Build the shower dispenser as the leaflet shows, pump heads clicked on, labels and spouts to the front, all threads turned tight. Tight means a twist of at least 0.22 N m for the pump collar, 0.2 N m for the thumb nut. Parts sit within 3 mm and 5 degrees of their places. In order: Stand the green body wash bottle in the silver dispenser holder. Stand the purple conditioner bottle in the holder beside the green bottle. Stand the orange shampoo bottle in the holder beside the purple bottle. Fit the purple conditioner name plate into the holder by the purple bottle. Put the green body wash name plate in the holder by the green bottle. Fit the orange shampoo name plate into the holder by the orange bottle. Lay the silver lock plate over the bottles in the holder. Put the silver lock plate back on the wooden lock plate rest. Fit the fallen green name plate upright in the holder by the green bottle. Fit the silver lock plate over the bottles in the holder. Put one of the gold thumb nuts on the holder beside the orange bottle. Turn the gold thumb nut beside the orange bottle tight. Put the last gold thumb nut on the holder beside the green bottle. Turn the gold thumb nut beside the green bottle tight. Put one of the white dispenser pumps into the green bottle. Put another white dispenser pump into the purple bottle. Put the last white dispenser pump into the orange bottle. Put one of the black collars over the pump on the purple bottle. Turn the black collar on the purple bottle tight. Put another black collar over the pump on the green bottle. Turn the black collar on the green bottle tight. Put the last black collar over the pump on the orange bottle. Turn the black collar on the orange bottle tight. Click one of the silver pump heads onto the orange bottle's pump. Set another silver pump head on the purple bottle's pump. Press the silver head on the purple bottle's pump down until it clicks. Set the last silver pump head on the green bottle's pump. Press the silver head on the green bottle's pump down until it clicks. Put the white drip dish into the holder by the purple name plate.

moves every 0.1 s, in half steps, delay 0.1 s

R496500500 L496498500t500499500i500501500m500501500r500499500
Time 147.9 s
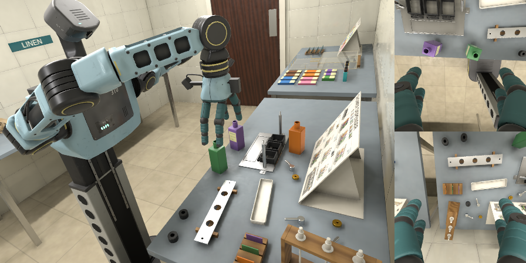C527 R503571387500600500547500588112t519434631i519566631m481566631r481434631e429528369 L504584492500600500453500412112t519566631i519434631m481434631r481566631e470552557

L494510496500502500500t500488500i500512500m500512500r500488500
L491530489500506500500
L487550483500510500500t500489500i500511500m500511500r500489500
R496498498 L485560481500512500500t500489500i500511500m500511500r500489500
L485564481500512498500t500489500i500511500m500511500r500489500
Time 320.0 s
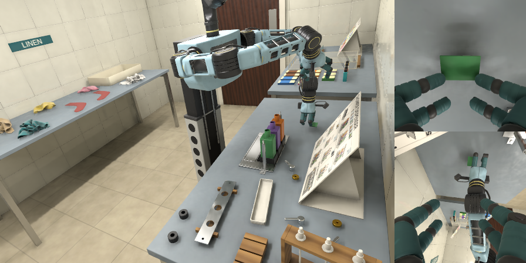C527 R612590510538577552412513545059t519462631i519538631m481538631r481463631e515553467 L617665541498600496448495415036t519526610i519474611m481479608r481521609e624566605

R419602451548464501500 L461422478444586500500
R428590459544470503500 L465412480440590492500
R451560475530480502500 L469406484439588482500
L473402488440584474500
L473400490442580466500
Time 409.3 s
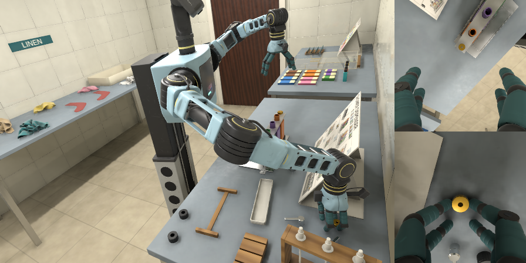C527 R576667388500600500487500401023t518481631i519520631m481522631r481481631e509576377 L580585537500600500401500490112t519566631i519433631m481434631r481566631e542547601

Rt500506498i500490497m500491497r500509497
Rt500518492i500472486m500474487r500526487
Rt500527485i500459474m500463476r500537475
Rt500523488i500464479m500475484r500525484
Rt500519491i500469483m500484491r500516491
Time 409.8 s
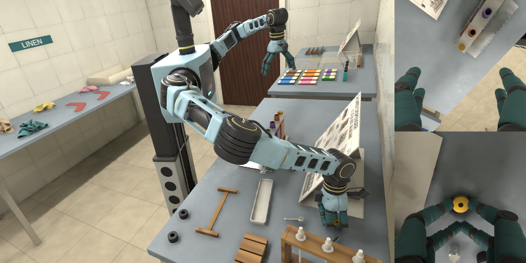C527 R576667388500600500487500401017t518485630i519518631m481506626r481496625e509576377 L580585537500600500401500490112t519566631i519433631m481434631r481566631e542547601

Rt500516493i500471485m500486493r500513493
Ri500472486m500488494
Rt500515494i500473487r500512494
Ri500474487m500489494r500511494
Rt500514494
Ri500475488m500490495r500510495
Rm500491495
hold
R498498502
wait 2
R489480491
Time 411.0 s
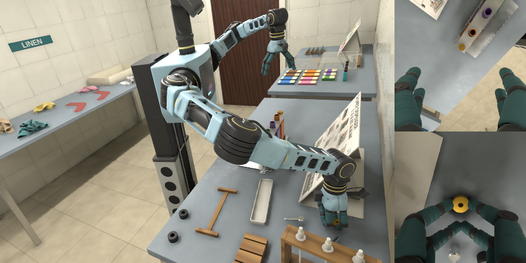C527 R576667388500600500487500401018t518484630i519518631m481506626r481495626e509576377 L580585537500600500401500490112t519566631i519433631m481434631r481566631e542547601

R479462481t500513495i500476489r500509495
R472442470
R466430466
R470414470
R477400479
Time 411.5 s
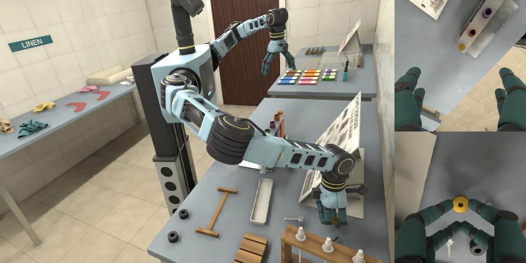C527 R573660384500600500487500401018t518484630i519518631m481506626r481495626e504572373 L580585537500600500401500490112t519566631i519433631m481434631r481566631e542547601

R487378487
R492364499500498502500
R491366519500484502500e481452489
R487378545500464502500e487458491
R477404581500438502500e492466497
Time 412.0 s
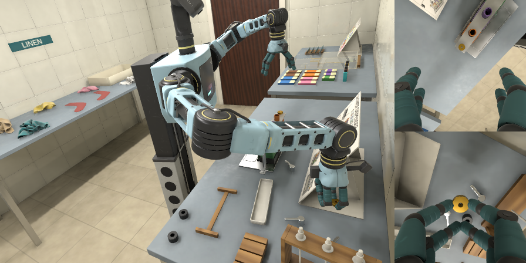C527 R570636382500600500489500401018t518484630i519518631m481506626r481495626e496563368 L580585537500600500401500490112t519566631i519433631m481434631r481566631e542547601

R469428610500414502500e506476502
R464450632500396502500m500491496e518482507
R461468644502386502500e529488512
R458482650502382502500e537492514
R458492652502380500500e551494523
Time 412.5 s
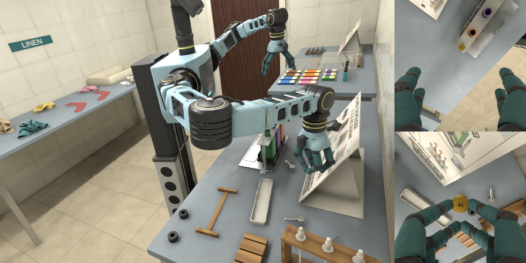C527 R564622403500600499545499411018t518484630i519518631m481507626r481495626e496558369 L580585537500600500401500490112t519566631i519433631m481434631r481566631e542547601

R458498654502380500500
R458504654502380500500
R458508654502380502500
R456512652502380502500
R456514650502380502500
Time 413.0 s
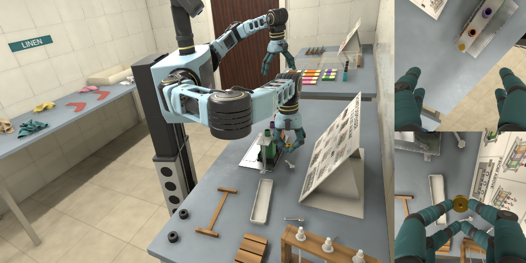C527 R557622433500600499596500472018t518484630i519518631m481507626r481495626e509557375 L580585537500600500401500490112t519566631i519433631m481434631r481566631e542547601

R459514644502386500500
R464514624502402500500e575502575
R470512598502422500500
R480510563502450500500
hold
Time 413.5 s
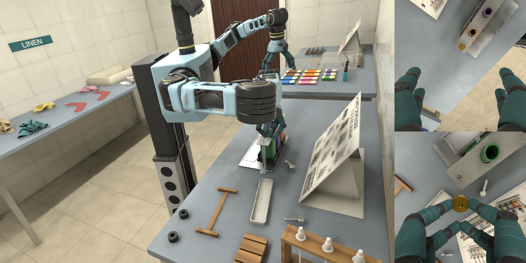C527 R550624460500600499590500544018t518484630i519518631m481507626r481495626e525558389 L580585537500600500401500490112t519566631i519433631m481434631r481566631e542546601

R493502512
hold
hold
hold
R492512507502500502500
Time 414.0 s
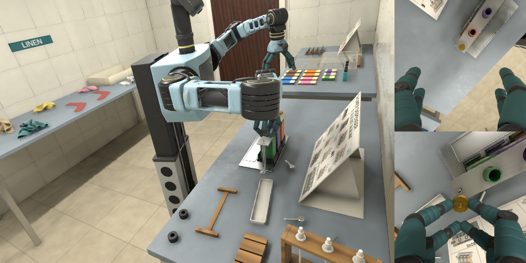C527 R548625464500600500584500554018t518484630i519518631m481507626r481495626e527558392 L580585537500600500401500490112t519566631i519433631m481434631r481566631e542546601

R487524513504500502500
R487530511
R492526505
R494518502500502500500
R494514500500506500500
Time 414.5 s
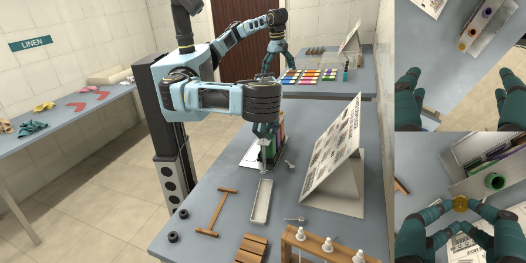C527 R547629466499600501584500554018t518484630i519518631m481507626r481495626e528560392 L580585537500600500401500490112t519566631i519433631m481434631r481566631e542546601

R494510498500516500500
R494510496500526498500
R494506496500524498500
hold
hold
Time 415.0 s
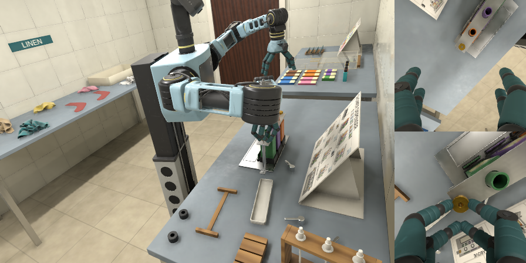C527 R546631466499600501590500544018t518484630i519518631m481507626r481495626e527562392 L580585537500600500401500490112t519566631i519433631m481434631r481566631e542546601

hold
R498502498
Ri499476488
R498500496504500502500
R498498494512500505500
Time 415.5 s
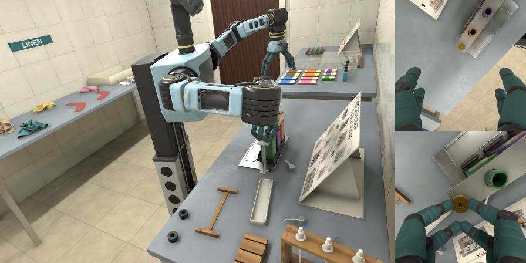C527 R546631466500600502591500542018t518484630i519517630m481507626r481495626e527562392 L580585537500600500401500490112t519566631i519433631m481434631r481566631e542546601

R498498494514500505500i499475488m500489495r500510495
Rt501515495i499474487m500488494r500511494
R496500498506500500500t501515494i499474487
R496502498502504500500i499475487m500489494
R496504500500512500500t500514495i499476489m500491495r500510495
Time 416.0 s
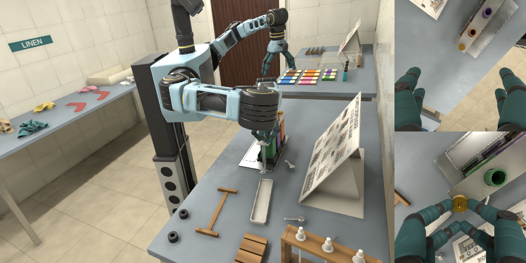C527 R546631465497600508591499541018t519483630i519517630m481506627r481495626e525563389 L580585537500600500401500490112t519566631i519433631m481434631r481566631e542546601

R494506498500522500500i499477489r500509495
R494506498500526500500t499513495i499477489
Ri499478490m500492496r500508496
Rt500513495i499478490
Rt500514495i499477489m500491495r500509495
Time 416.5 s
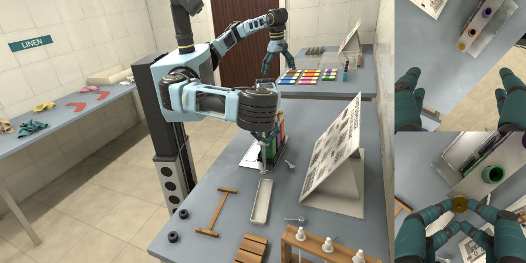C527 R546632465498600509595499530018t518483630i519517630m481506627r481495626e524564388 L579585537500600500401500490112t519566631i519433631m481434631r481566631e542546601

hold
hold
R498500496
R498494496
hold
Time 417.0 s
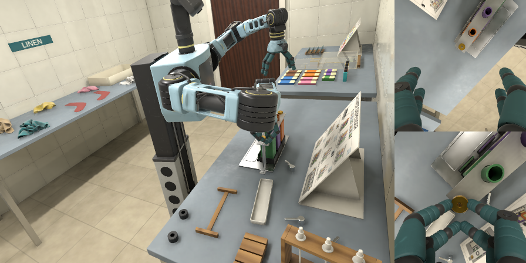C527 R546632465498600509596499529018t518483630i519516630m481506626r481495626e524564388 L580585537500600500401500490112t519566631i519433631m481434631r481566631e542546601

hold
R498500498500502500500
R496502498500506500500
R494506498500518500500
R494506498500526500500i499478489
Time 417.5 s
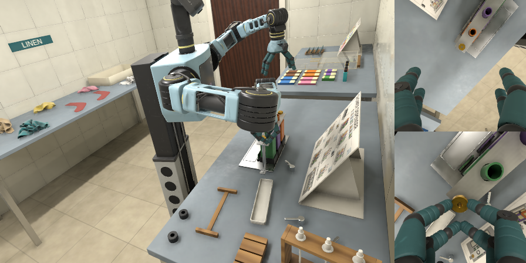C527 R546632465498600509596499527018t518483630i519516630m481506626r481495626e524563388 L580585537500600500401500490112t519566631i519433631m481434631r481566631e542546601

R494506498500524500500i499478490
hold
hold
hold
hold
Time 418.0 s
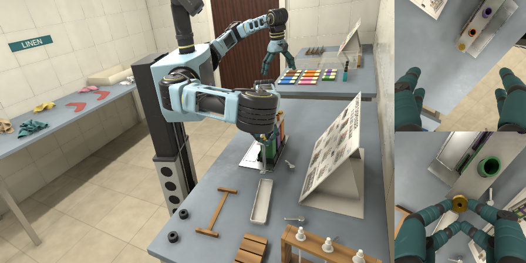C527 R545633465499600509599500515018t518483630i519517630m481506626r481495626e524564388 L580585537500600500401500490112t519566631i519433631m481434631r481566631e542546601

hold
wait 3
R496500498i499478490
Ri499478491m500492496r500509496
Ri499478491
Ri499478490
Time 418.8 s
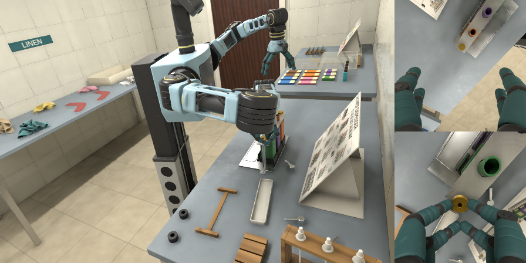C527 R545633464499600509599499515018t518483630i519517630m481506626r481495626e524564388 L580585537500600500401500490112t519566631i519433631m481434631r481566631e542546601

Rt500513495i499478490r500508496
Rt500512496i499480491m500494497r500506497
R496504500t500511496i499481492m500495497r500505497
R496508500i499482492
R496510500i499482492m500496497
R496508500500508500500i499481492m500495497
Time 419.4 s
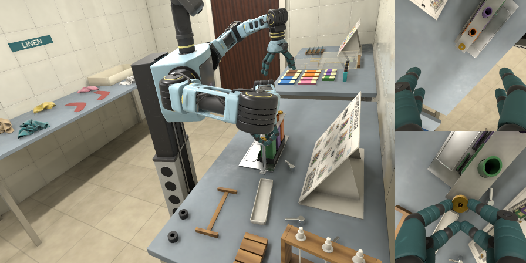C527 R545633465499600509599500515018t518483630i519517630m481507627r481495626e524565388 L580585537500600500401500490112t519566631i519433631m481434631r481566631e542546601

R488504499500544498500t501512496i499479491m500493497r500506497
R480502501498586498500t501513495i499477489m500491496r500508496
R476502502498618500500i499476489r500509496
R474502506500632500500i499477489e504514506
R475502510500638500500t500512496i499477490m500492496r500508496
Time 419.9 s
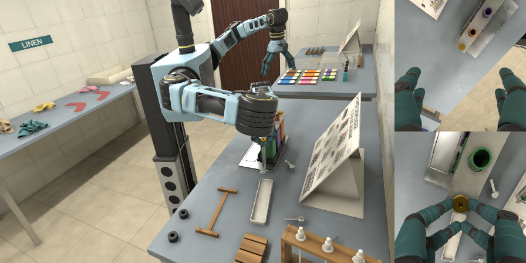C527 R543634465503600508598499479018t519484630i519518630m481507626r481495626e523566388 L580585537500600500401500490112t519566631i519433631m481434631r481566631e542546601

R477502515500642500500i499478490r500507496
R481502519500642500500t499511496i499478491m500493497r500506497
R485502521500642500500i499479491m500494497
R488502523500642500500t500510496i499480491r500505497
R492502524500642500500i499480491
